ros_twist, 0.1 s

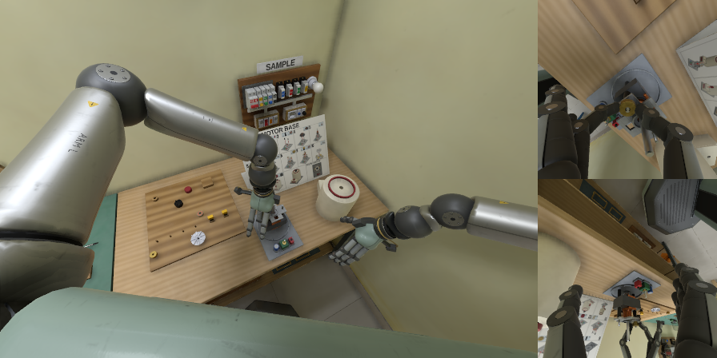R 399 -207 947, 11 46 -88, -97 25 1, 126, tips 0 -75 145, 23 74 147, 0 74 147, -23 74 146. L 457 63 958, 0 0 -100, 98 -21 0, 19, tips 0 19 144, 23 -89 140, 0 -17 146, -23 -82 143. Base. Head 7 51. Camera 131 7 1569, 62 7 -78, 11 -99 0

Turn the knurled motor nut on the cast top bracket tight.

right_twist: {linear: {x: 0.000, y: 0.000, z: 0.000}, angular: {x: 0.00, y: 0.00, z: 0.00}}
right_gripper: {position: 0.126}
right_thumb: {thumb_x: 0.000, thumb_y: 0.000, thumb_z: 0.000}
right_index: {index_x: 0.000, index_y: 0.000, index_z: 0.000}
right_middle: {middle_x: 0.000, middle_y: 0.000, middle_z: 0.000}
right_ring: {ring_x: 0.000, ring_y: 0.000, ring_z: 0.000}
left_twist: {linear: {x: -0.005, y: -0.002, z: 0.003}, angular: {x: -0.01, y: -0.01, z: 1.72}}
left_gripper: {position: 0.020}
left_thumb: {thumb_x: 0.000, thumb_y: 0.000, thumb_z: 0.000}
left_index: {index_x: 0.000, index_y: 0.000, index_z: 0.000}
left_middle: {middle_x: 0.000, middle_y: 0.000, middle_z: 0.000}
left_ring: {ring_x: 0.000, ring_y: 0.000, ring_z: 0.000}
cmd_vel: {linear: {x: 0.000, y: 0.000}, angular: {z: 0.00}}
head: {pan: 0.00, tilt: 0.00}
